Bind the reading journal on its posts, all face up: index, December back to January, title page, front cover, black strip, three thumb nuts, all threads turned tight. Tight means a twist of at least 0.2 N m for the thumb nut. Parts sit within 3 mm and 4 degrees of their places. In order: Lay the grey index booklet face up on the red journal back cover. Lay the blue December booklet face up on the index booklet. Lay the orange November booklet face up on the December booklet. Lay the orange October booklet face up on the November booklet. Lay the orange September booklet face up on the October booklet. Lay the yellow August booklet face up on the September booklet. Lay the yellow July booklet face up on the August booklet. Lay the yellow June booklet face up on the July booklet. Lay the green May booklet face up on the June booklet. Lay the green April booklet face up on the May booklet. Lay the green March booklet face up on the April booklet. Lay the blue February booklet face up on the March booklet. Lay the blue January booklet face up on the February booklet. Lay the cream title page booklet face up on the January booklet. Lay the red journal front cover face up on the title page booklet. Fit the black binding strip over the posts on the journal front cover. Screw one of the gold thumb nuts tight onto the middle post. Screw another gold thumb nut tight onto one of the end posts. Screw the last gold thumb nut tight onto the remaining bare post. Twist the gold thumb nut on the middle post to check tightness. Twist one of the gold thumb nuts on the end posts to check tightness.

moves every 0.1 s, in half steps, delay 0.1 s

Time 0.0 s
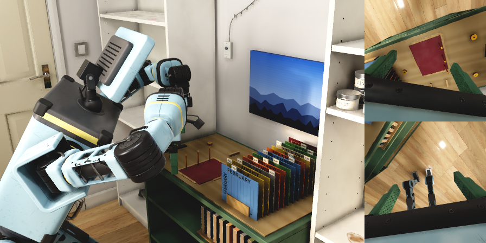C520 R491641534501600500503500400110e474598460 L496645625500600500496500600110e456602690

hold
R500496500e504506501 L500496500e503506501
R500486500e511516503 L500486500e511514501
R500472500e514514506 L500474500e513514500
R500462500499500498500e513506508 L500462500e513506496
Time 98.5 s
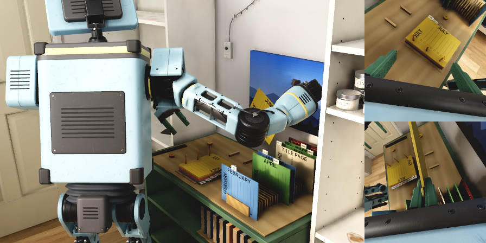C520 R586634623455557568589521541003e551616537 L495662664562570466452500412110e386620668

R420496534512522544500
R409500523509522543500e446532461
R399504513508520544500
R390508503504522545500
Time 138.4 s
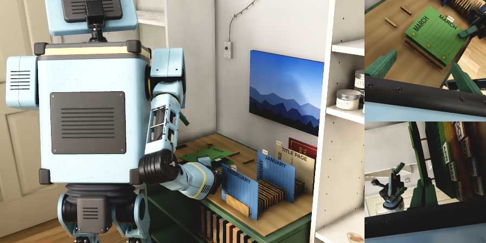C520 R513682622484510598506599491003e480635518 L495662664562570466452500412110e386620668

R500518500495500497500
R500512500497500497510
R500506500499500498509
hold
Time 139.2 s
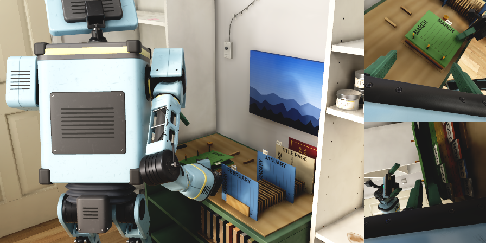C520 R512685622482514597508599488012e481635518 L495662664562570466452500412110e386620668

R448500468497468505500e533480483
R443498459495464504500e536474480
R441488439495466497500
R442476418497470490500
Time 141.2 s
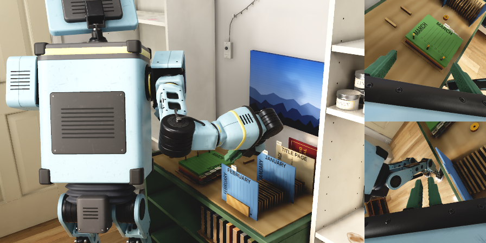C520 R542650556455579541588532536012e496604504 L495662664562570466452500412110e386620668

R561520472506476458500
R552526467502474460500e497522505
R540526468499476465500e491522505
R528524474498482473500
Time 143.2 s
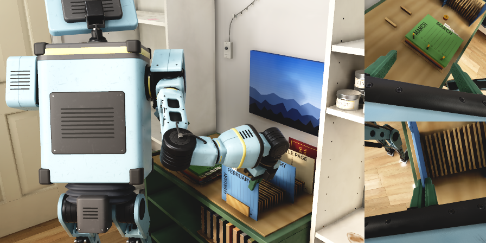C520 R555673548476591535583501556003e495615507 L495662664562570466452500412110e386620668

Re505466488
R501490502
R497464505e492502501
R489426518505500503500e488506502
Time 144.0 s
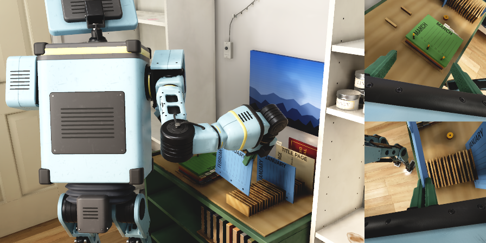C520 R549648559466582546585506552003e497607505 L495662664562570466452500412110e386620668

R467432588524518543500
R462448592522520543500
R456464592518522545500e511502503
R450476587514522546500e503508503
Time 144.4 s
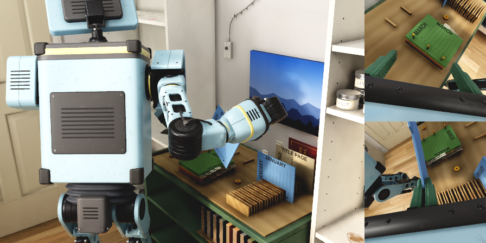C520 R541636578451560563587526542003e501607505 L495662664562570466452500412110e386620668

R446484582513522546500
R441494579511520547500
R436504575511520547500
R432512570509522548500
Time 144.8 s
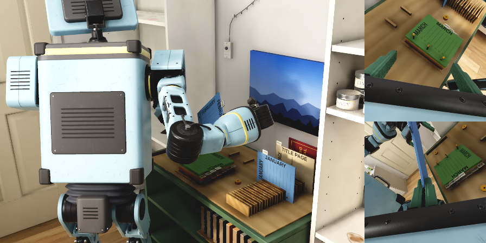C520 R528635595445537575579553532003e498612506 L495662664562570466452500412110e386620668

R429520567506524546500e447540511
R429528560504526545500e436542516
R431536553501526544500e423534514
R438542543499528544500e418526518
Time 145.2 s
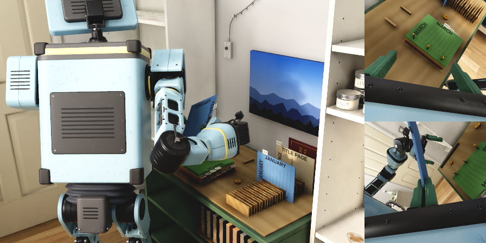C520 R511642610452514587558579519003e485620509 L495662664562570466452500412110e386619668

R450548535497530543500
R466558525496530541500e442508516
R485578519494530540500e473502507
R504590513490528541500e501506502
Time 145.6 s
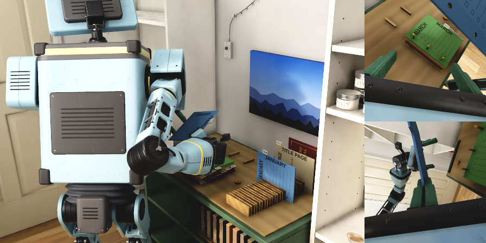C520 R505654615468505595537593507003e472622512 L495662664562570466452500412110e386620668

R518596509485526540500e510518505
R527588506486524536500
R533570506489518531500
R527548506490510520500
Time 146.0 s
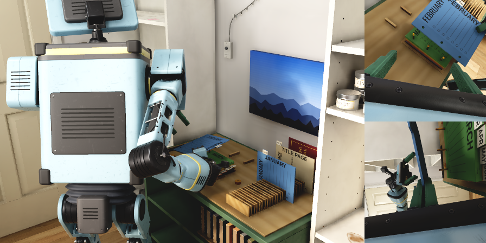C520 R511674617484509598508599493003e475628514 L495662664562570466452500412110e386620668

R513520502
hold
R500498500
hold
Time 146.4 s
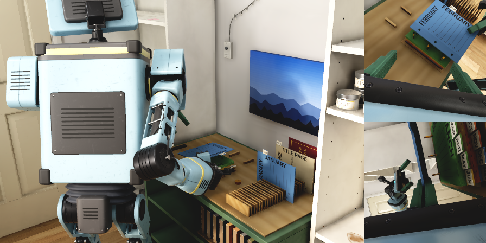C520 R512675617484510598506599491003e477628514 L495662664562570466452500412110e386620668

R502502508
R504506520503500501500
R505508523
R503510516500498500500
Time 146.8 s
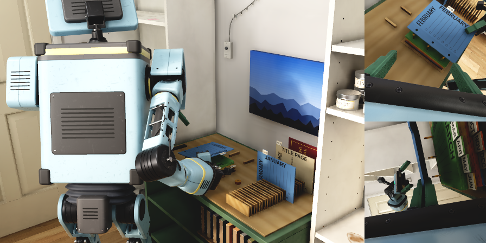C520 R513676621484509598506600492003e479631515 L495662664562570466452500412110e386620668

R501512508
R501514502
R500518500
R500522500e493514511
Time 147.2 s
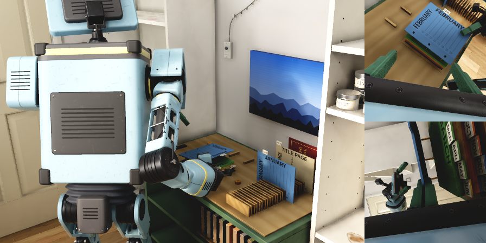C520 R513679621483509598506599491003e480633517 L495662664562570466452500412110e386620668

R500518500
R500510500
hold
hold
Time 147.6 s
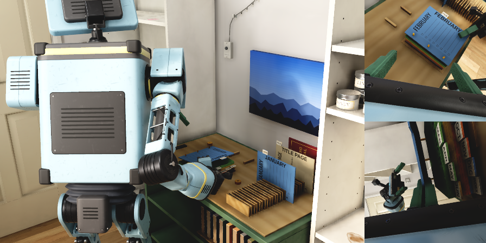C520 R513682621483509598506599491003e479635518 L495662664562570466452500412110e386620668

hold
R500506500497500499500
R500514500495500497500
R500514500495500497500
R500508500497500497510
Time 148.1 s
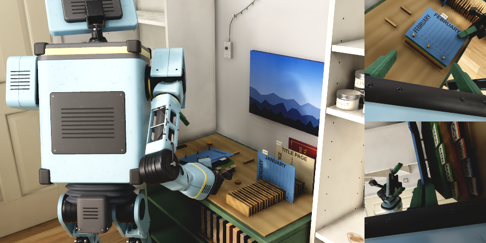C520 R513684622483512598507599489003e480635518 L495662664562570466452500412110e386620668

R500504500499500498509
hold
hold
R495500497500498500500
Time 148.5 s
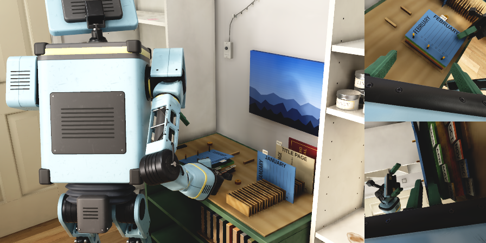C520 R513684622483513598508599488012e480635518 L495662664562570466452500412110e386620668

R477500488498488501500
R459500477497476503500
R448500468497466505500
R443498459497464503500e534474481
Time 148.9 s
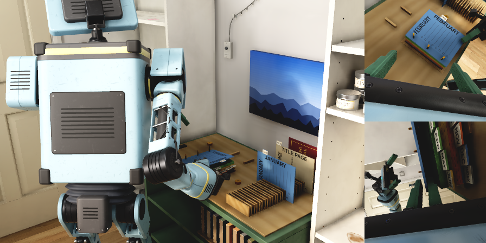C520 R504684616464514592508599488012e485632515 L495662664562570466452500412110e386620668

R440484442497468497500e511456474
R439466427499472490500e494436466
R458446415500470481500e498416461
R487432412499466471500e511404463
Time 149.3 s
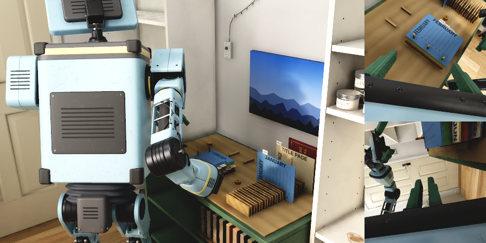C520 R494676599447520582522597490012e486618508 L495662664562570466452500412110e386619668

R516422417500464466500e504414472
R536420430501466464500e480452490
R557424440502468461500e468490500
R573432452502470461500e485524507
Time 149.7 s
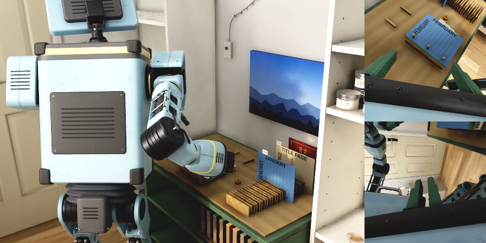C520 R503659584436537567549587499012e483606504 L495662664562570466452500412110e386620668

R590440461502470461500e516548512
R606450471502472460500e554534506
R616462482504476459500e585510503
R620470494506476458500e598498505
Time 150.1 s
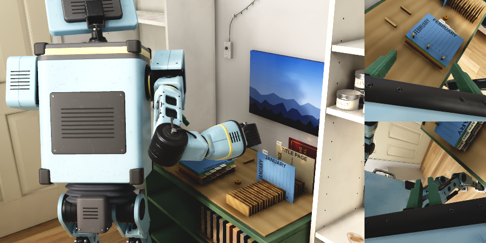C520 R522650578437554556570571511012e493611505 L495662664562570466452500412110e386620668

R625482502505478456500e600498512
R627492510504478455500e596502518
R630500513506478454500e592506525
R629508518507478456500e587508531
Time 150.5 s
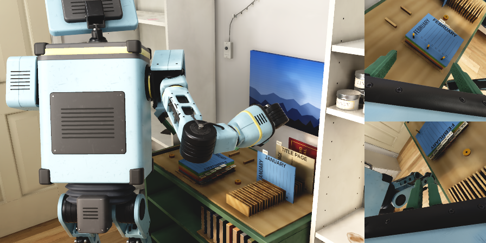C520 R553648580450573548587540529012e514611509 L495662664562570466452500412110e386620668

R627516518503478455500e582506535
R620520514501476456500
R610526509499474456500
R600530504497474459500
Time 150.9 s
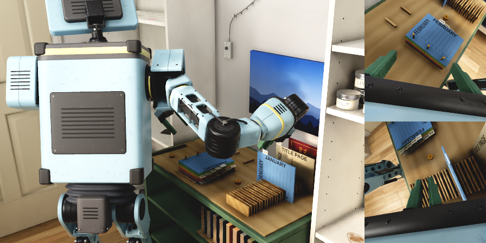C520 R575652582465584541589516544012e530611517 L495662664562570466452500412110e386620668

R579530498498476467500
R558526496498480473500
R531516499497488484500
hold
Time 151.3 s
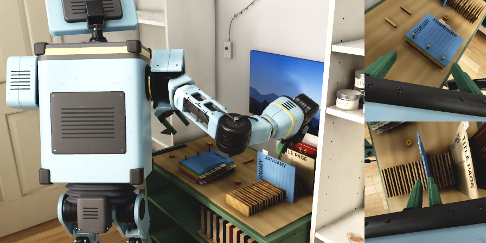C520 R587657582476591534582501557012e536611520 L495662664562570466452500412110e386620668

hold
hold
R500520500
R500542500
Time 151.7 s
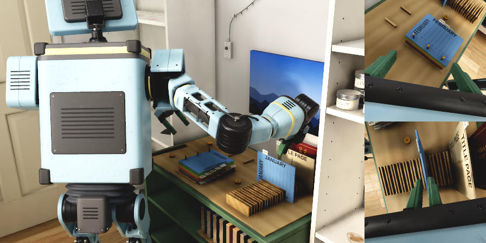C520 R587660582476591534583500556012e536611520 L495662664562570466452500412110e386620668

R502560499
R502568499
R500556500
R499536498502500499488
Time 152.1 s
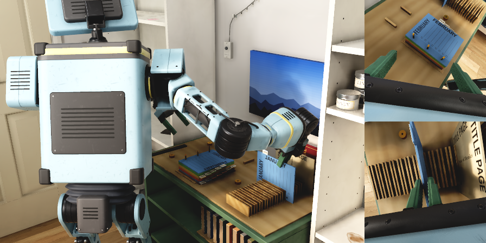C520 R587672582476591535583500556012e536616522 L495662664562570466452500412110e386620668

R499516498e495516504
hold
hold
R501498502
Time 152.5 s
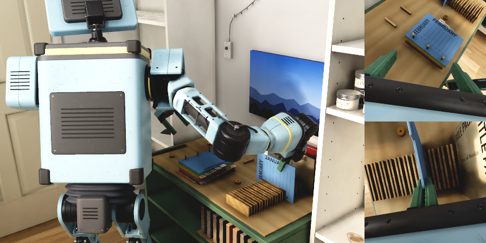C520 R587673582476590535583500556003e535618522 L495662664562570466452500412110e386620668

R499476504
R495446510
R486412523506500505500
R479390538513502508500
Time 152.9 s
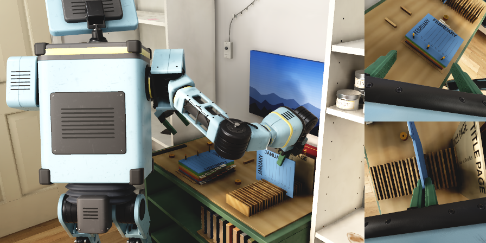C520 R585659585474589537583501556003e536614521 L495662664562570466452500412110e386620668

R471386555517506520500
R466392572520510529500
R470406585524514536500
R473426588525518538500
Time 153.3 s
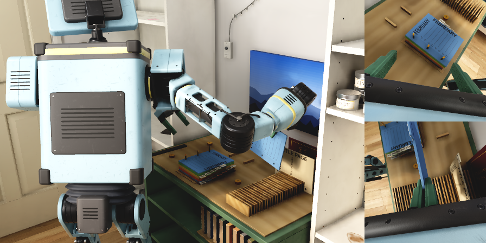C520 R579639598462577551586509551003e541611524 L495662664562570466452500412110e386620668

R472444584523520539500
R468462579521520540500e510532524
R459474568518520543500
R447484559514520544500
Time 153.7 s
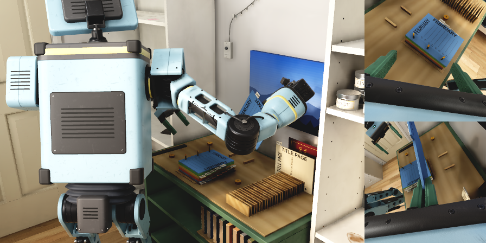C520 R571630617450552569586532539003e543617529 L495662664562570466452500412110e386619668

R435492548510520545500
R427496540510520545500
R415502529508520544500
R405508519506522544500e421542470
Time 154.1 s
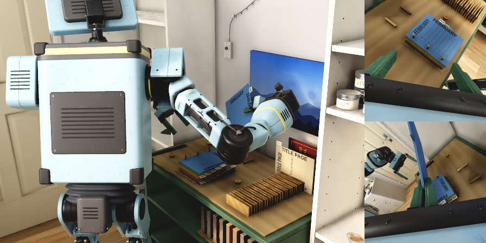C520 R554629625447530579576558529003e534624526 L495662664562570466452500412110e386620668

R399516511503522543500e406540467
R395522506501524542500
R397528499498526540500
R401538493493528538500
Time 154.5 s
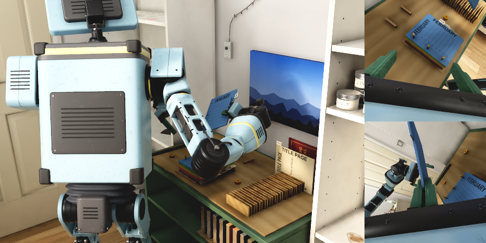C520 R531635627456515589558580516003e512630518 L495662664562570466452500412110e386620668

R415546489491530537500e367496471
R433558486491532537500e369492483
R450576482491530538500e384494497
R469590481491528538500e408498508
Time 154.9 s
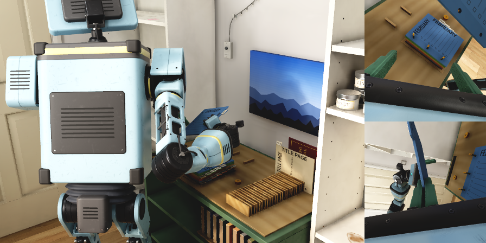C520 R518649623474511596534594499003e484629514 L495662664562570466452500412110e386620668

R489606487493524538500e454504508
R506614494493520536500e492520515
R520602496495512531500
R523578499497506524500
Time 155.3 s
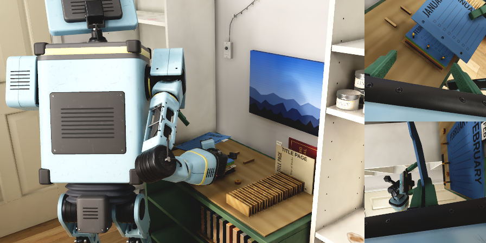C520 R519669622484509598511599492003e478633517 L495662664562570466452500412110e386620668

R513542500
R504514501499502503500
hold
hold
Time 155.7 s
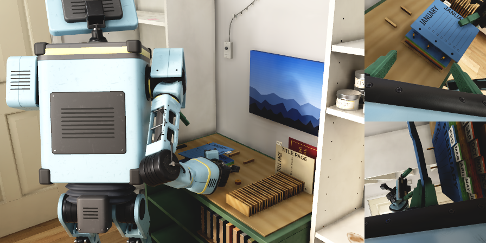C520 R521675622485510598506599491003e480636519 L495662664562570466452500412110e386620668

R500502515
R503506529500498500500
R502510527
R500512515
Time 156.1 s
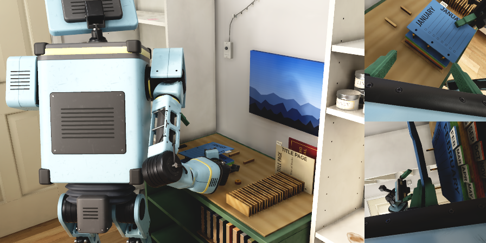C520 R521677627484510598506599491003e483638520 L495662664562570466452500412110e386620668

R499514504
R501516502
R500520500
R500520500
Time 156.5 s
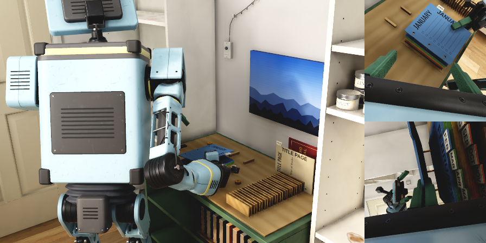C520 R521680627484510598506599491003e483640522 L495662664562570466452500412110e386620668

R500514500
Re494506506
hold
hold
